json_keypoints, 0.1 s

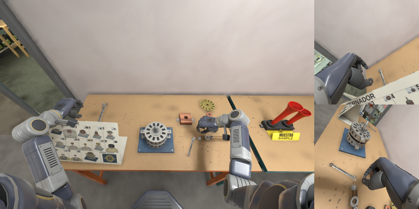R 478 -269 116, 2 2 -100, 44 90 3, 0, tips 15 37 124, 16 58 125, 6 45 63, -10 43 56, -22 42 51. L 493 388 307, 40 0 -92, -92 0 -40, 21, tips 15 -22 125, 15 -71 125, 6 -44 74, -10 -40 66, -21 -39 60. Base. Head 0 50. Camera 110 0 812, 64 0 -77, 0 -100 0
{"right": {"points": [475.3, -271.9, 235.9, 473.2, -278.4, 115.6, 482.0, -260.5, 116.2], "thumb": [15.4, 37.3, 123.9], "index": [15.8, 58.0, 125.0], "middle": [6.4, 44.9, 63.1], "ring": [-10.4, 43.3, 55.7], "little": [-22.2, 42.1, 51.1]}, "left": {"points": [444.9, 388.3, 416.9, 474.2, 388.0, 298.8, 511.5, 388.1, 315.0], "thumb": [14.6, -21.9, 124.8], "index": [15.1, -71.4, 125.4], "middle": [5.8, -43.8, 74.5], "ring": [-9.7, -40.4, 65.7], "little": [-21.5, -39.2, 59.6]}, "base": [0.0, 0.0, 0.000], "head": [0.001, 0.871]}

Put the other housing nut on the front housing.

{"right": {"points": [474.9, -221.9, 254.3, 473.6, -227.6, 134.0, 479.5, -208.5, 134.7], "thumb": [16.4, 47.4, 120.8], "index": [17.4, 47.6, 121.3], "ring": [-10.6, 43.5, 55.4], "little": [-21.9, 42.1, 51.2]}, "left": {"points": [445.0, 388.5, 416.8, 474.4, 388.1, 298.7, 511.4, 388.3, 314.8], "thumb": [14.8, -21.3, 124.7], "index": [14.6, -71.4, 125.4], "middle": [6.2, -43.5, 74.1], "ring": [-9.7, -40.4, 65.8], "little": [-21.4, -39.0, 59.7]}, "base": [0.0, 0.1, 0.000]}
